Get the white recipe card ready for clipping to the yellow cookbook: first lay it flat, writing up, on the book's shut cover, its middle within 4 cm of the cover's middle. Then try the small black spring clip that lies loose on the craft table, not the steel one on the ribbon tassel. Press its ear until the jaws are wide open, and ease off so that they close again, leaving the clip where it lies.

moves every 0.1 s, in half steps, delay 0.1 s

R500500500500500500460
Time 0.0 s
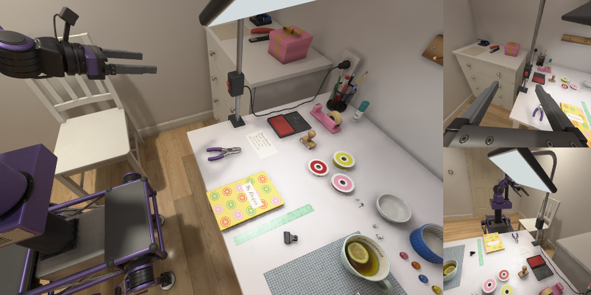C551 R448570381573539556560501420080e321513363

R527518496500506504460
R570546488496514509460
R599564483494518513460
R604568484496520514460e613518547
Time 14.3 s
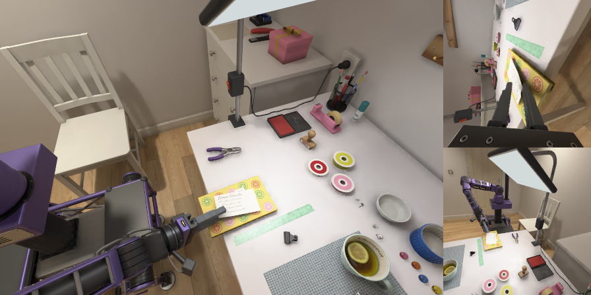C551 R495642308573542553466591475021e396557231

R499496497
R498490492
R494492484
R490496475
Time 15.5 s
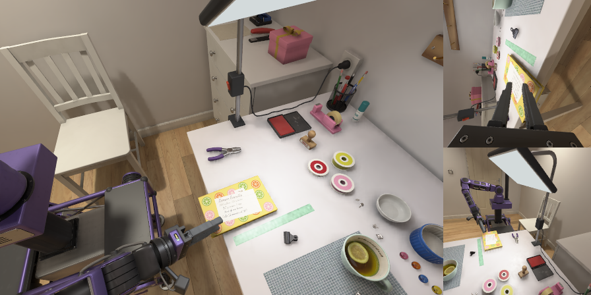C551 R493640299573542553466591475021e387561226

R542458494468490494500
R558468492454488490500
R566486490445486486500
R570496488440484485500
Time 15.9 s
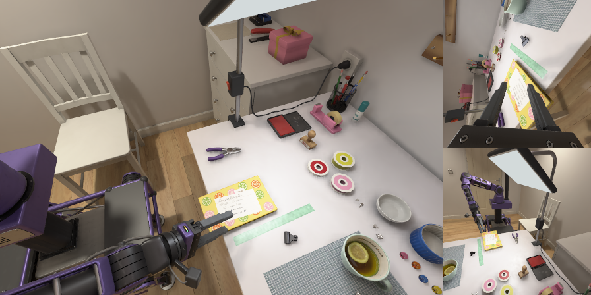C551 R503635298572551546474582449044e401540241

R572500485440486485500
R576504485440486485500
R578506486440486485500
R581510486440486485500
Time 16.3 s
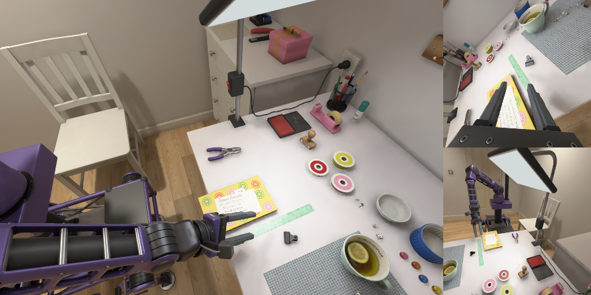C551 R519636295574560530491553415044e417529267

R585514486439486487500
R586516484439486487500
R581516486444488487500
R549510491465494492500
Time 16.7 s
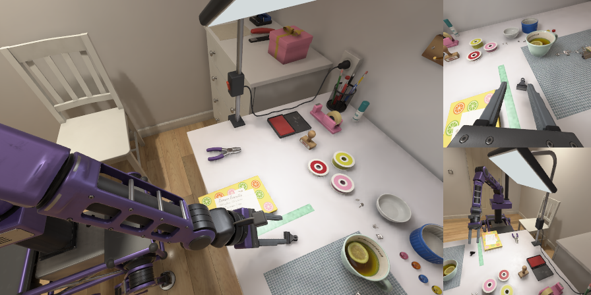C551 R535639293578561513504516401044e428532286

R514506497
R499506494
R500506500500500500500
hold
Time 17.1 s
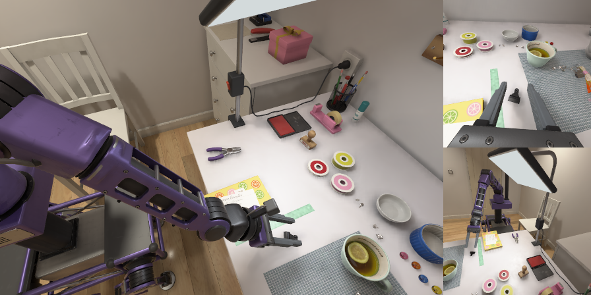C551 R542640292580560506508500400044e432536296

R498504499500500500460
R506512499500500500460
R513518499500500500460
R516522501500500500470
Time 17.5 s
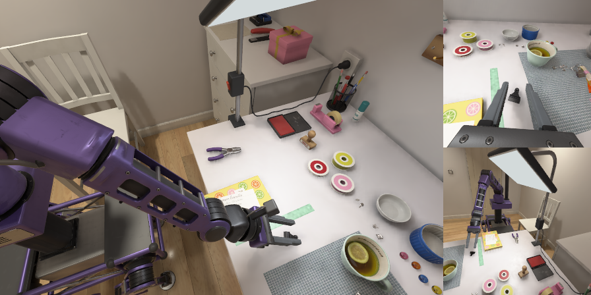C551 R542642292580559507508500400023e433538295

R514522500
R509522501
R503524499
R500522500
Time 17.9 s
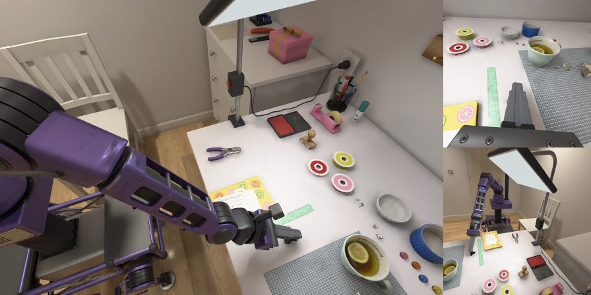C551 R545646292580560507508500400000e435542295

R501520498
R500516500
R500522500
R497524501
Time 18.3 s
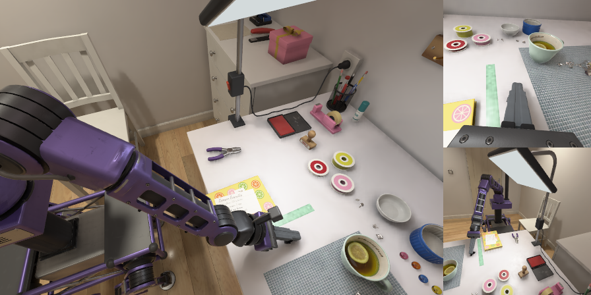C551 R545649292581559507508500400000e436545296

R496524500
R497522501
R497522501
R494520501
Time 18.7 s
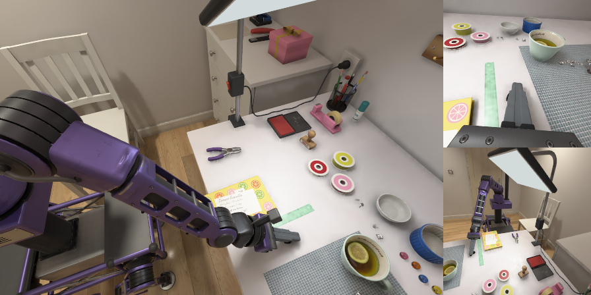C551 R546652292581558507508500400000e437547296

hold
hold
R493510500e498498492
R493502500e495492490
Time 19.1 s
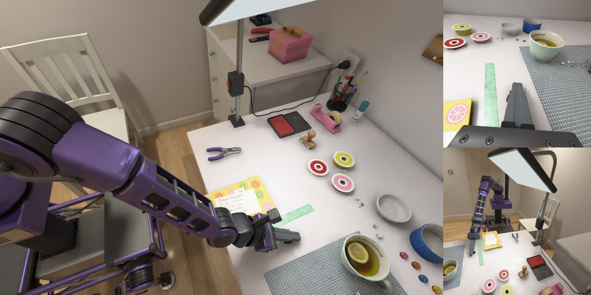C551 R546652292582557507508500400000e437548297

R494496498
R496494500
R498492499
R498486499
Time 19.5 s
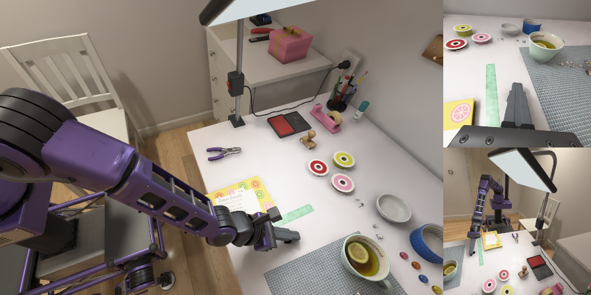C551 R545650292581559507508500400000e436545295

R494468498
R488442500500500500540
R477426499500500500540
R466418497499500502540
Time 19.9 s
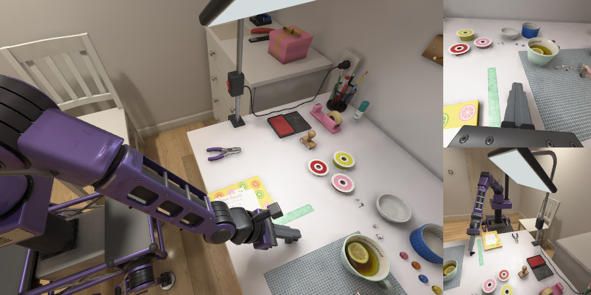C551 R544642292580559506508500400000e433539295

R459414497499500502540
R462420497500500500540
R476452496502500501539
R493486500
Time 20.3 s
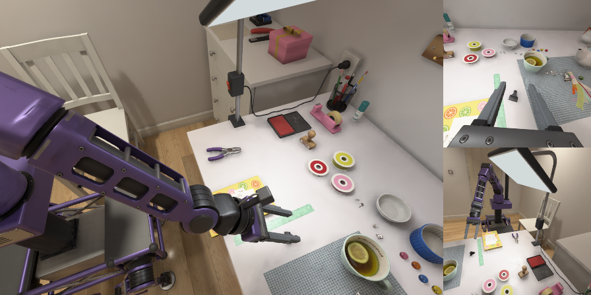C551 R535622291580559506508500400062e421521294

R502502501500500500500
R502500501
hold
hold
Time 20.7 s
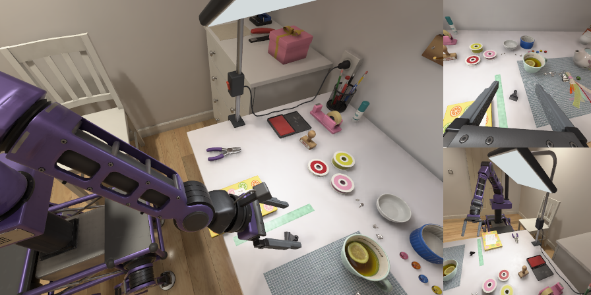C551 R535622291580560506508500400080e421521294

hold
hold
hold
hold
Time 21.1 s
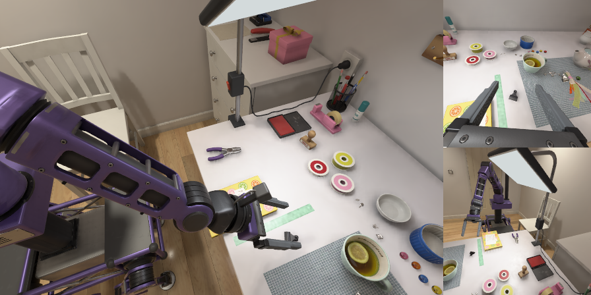C551 R535622291580560506508500400080e421521294

hold
hold
hold
hold
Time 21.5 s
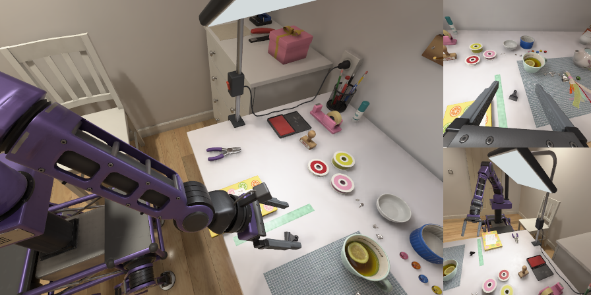C551 R535622291580560506508500400080e421521294

done
